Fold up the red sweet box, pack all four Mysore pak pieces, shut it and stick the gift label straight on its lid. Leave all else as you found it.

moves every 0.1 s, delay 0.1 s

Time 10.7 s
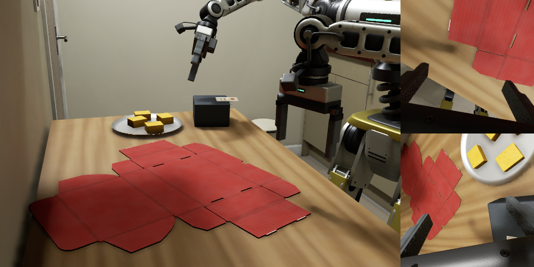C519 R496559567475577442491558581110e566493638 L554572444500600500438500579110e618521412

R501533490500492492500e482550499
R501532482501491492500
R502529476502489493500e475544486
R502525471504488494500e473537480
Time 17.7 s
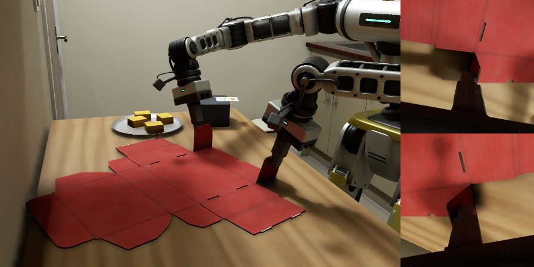C519 R502588512521594473442534574000e527532589 L543588460479594527442466574000e619534413

hold
hold
hold
R503504494504500504500e497495492
R506507488509499507500
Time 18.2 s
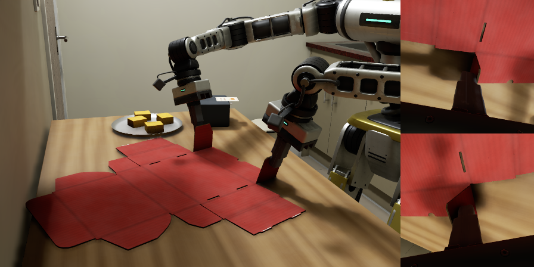C519 R502588512521594473442534574000e527532588 L543588460479594527442466574000e619534413

R509510485510499508500 L500500500
R508513487510499507500
R507515489508500506500
R506516491506500505500 L499500501
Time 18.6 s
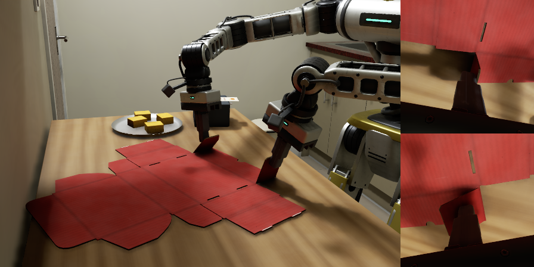C519 R505592506510599488438516577000e526530581 L543588460479594527442466574000e619534413

R506517494504500503500 L494500507498499499500
R504516496503500502500 L488501514496499497500
R502510498 L486503518495499496500
L487506517494499496500
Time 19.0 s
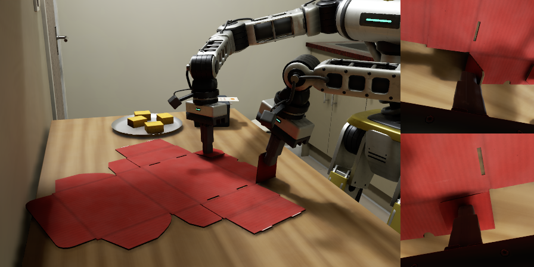C519 R507598503505600493438509578000e526532575 L539588464481595524441470575000e615534416

L488509515493500495500
L488512513492500494500
R501504499 L490514512493500494500
L492516510494500494500
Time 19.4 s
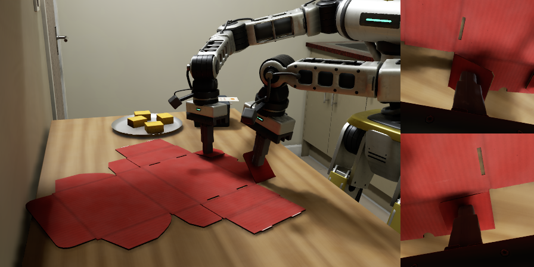C519 R507598503505600493438509578000e526532575 L534592470489598513438483577000e604534424

L494518507495500496500
L495518505496500498500
L498511502
L499505501
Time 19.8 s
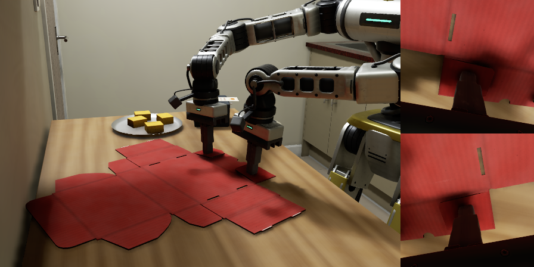C519 R507598503505600493438508578000e526533575 L532598472494600506438492578000e597536432

hold
hold
R509504499500501499500 L506504500501501500500
R519504499500502499500 L515504499501503500500
R533504499500504499500 L526505497500504499500e515499483
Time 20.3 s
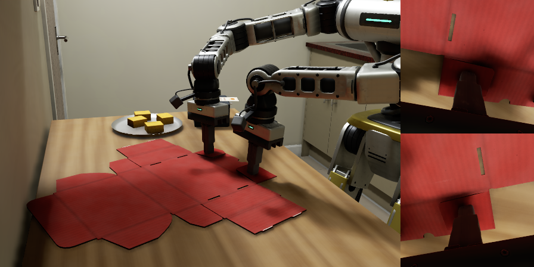C519 R509598503505600493439508579000e526533575 L534598472494600507438491578000e597536431

R542504499500505499500 L534505496500505499500
R546504499500505499500 L537505496501506499500
R546504498500505499500 L538505496501506499500
R546504498500505498500e501504500 L538505496500506499500
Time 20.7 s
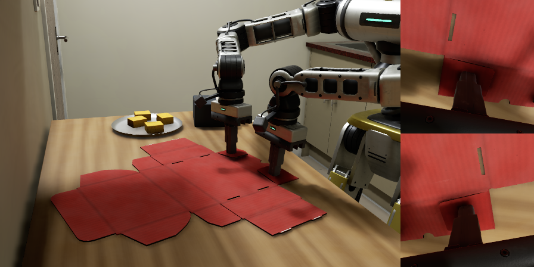C519 R525598504503600493445508583000e526534579 L547598470494600507445491583000e605535423

R545504499500505498500e501504498 L537505497500506499500
R538504499500504498500e501505497 L531505497501505499500
R528502499500503498500 L523502497501504499500
R514492503 L516492495
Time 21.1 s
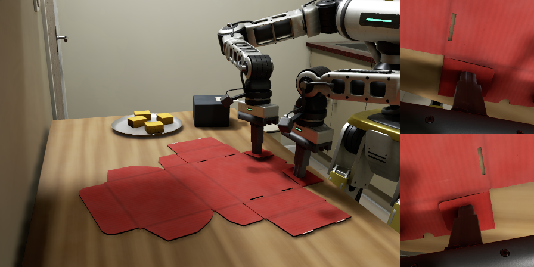C519 R540598503503600492451508587000e527535578 L560598469495600508451491587000e614535416

R502480509 L511480491
R493474516501500500500 L510474485499500499500
R489476521502500501500 L511477480498500499500
R484483525503500501500 L512483473497500498500
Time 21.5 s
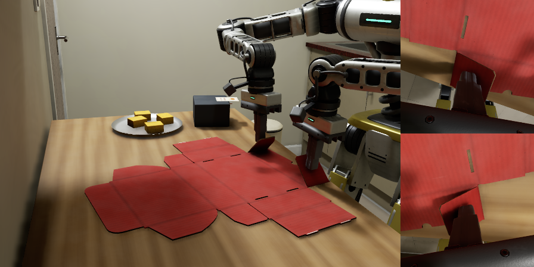C519 R541590508504600493452508587000e526532582 L565591464496600507452492587000e620532413

R478490526504500502500 L510489466496500498500e519486489
R467498524504500502500 L502498459496500498500
R457504519504500502500 L492504455496500498500
R451506506 L478506456
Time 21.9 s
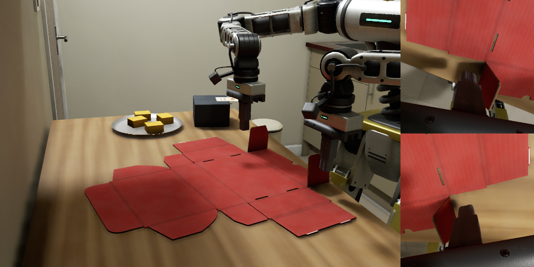C519 R529587518501600498451502587000e527528590 L568587449499600502452498588000e627526408

R450505494501500501500e496495485 L467505461499500499500
R449504487 L462504464
R449504487 L460504465
R450506486 L459506466
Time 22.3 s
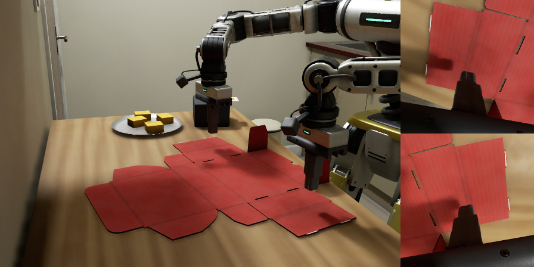C519 R508589516500600500451500587000e526527587 L554589432501600501452500588000e624526410

R451508484 L459508468
R454512482 L460512472
R458515481 L461515476
R473512487 L474512485
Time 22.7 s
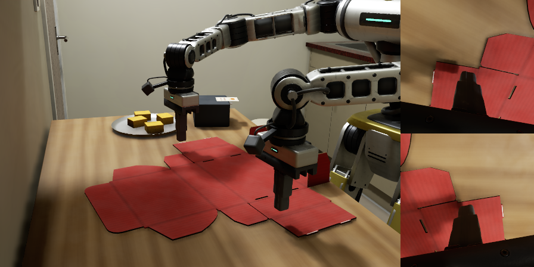C519 R488593509501600500451500587000e525528572 L538593419501600501452500588000e611528417

R489505494 L489506495
R499501499
hold
hold
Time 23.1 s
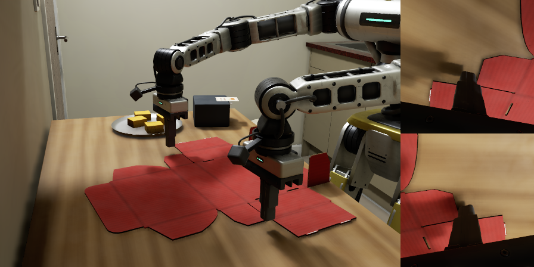C519 R483595506500600500451500587000e526530563 L533595416500600500452500588000e604530423

hold
R500510499 L499505501
R500518498 L497510502
R500516498 L496513502e494502506
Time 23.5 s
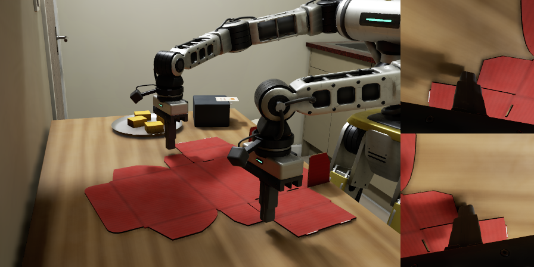C519 R483598506500600500451500587000e526530563 L533597416500600500452500588000e604530423

R500505498500501500500 L496511502
R502501496 L496506505
R503501493 L495503508
R503500493 L496500506
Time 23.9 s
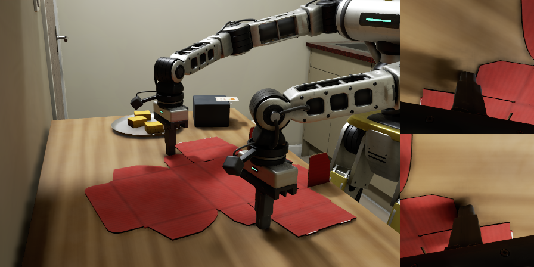C519 R483600505500600500452500588000e527532561 L531600418500600500452500588000e602531425

R502499496 L498499503
R502496497 L498496503
R502491497 L498492503
R502486495 L498487505
